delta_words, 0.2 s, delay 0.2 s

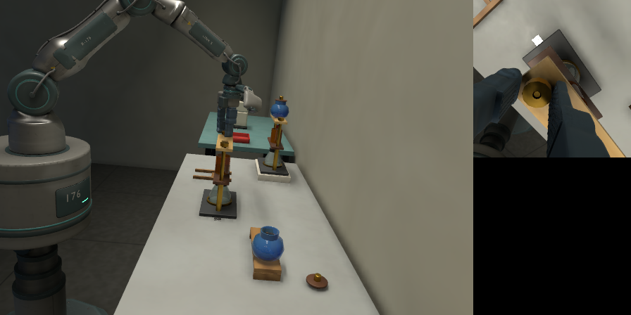R -3 297 1288, 0 100 0, 60 0 -80, 33. Base. Camera 557, 3 29 96, 100 -10 0

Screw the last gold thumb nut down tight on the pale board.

R right 8 down 1 away 12 ccw 52 open 5 B500500500
